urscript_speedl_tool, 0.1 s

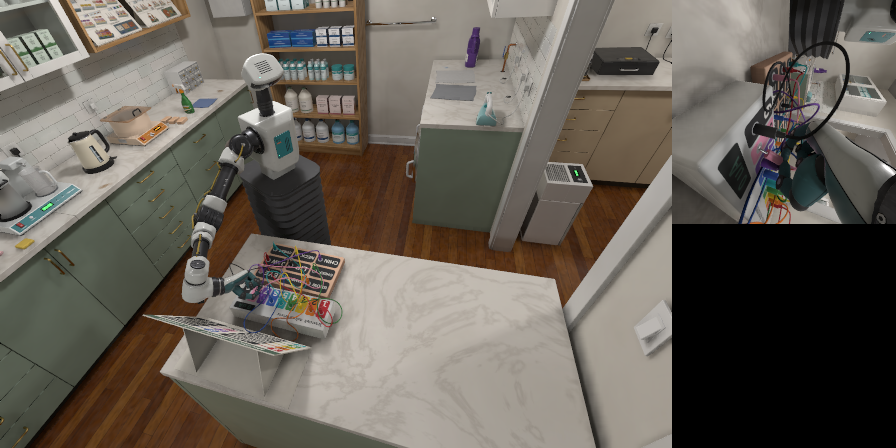R -353 926 666, 79 57 -23, 28 0 96, 0, tips 16 41 106, 21 55 108, 6 45 63, -10 43 56, -22 42 51. Base. Camera 1898, -6 68 73, 100 9 0

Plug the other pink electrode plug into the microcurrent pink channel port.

speedl(in_tool([0.005, 0.002, -0.007, 0.00, 0.00, 0.00]), a=5)
rq_move(255)
set_thumb([0.000, 0.000, 0.000])
set_index([0.000, 0.000, 0.000])
set_middle([0.000, 0.000, 0.000])
set_ring([0.000, 0.000, 0.000])
set_little([0.000, 0.000, 0.000])
set_base([0.000, 0.000, 0.00])
